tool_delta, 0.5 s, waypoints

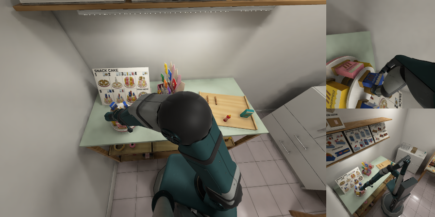R -296 594 359, -9 73 68, -99 1 -13, 22, tips 15 20 125, 15 71 125, 7 44 66. Base. Head 18 56. Camera 771, 0 83 56, 100 0 0

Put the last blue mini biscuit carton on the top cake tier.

R507500511499498500485t500505499i501495499m500500501 B500500500 E499500
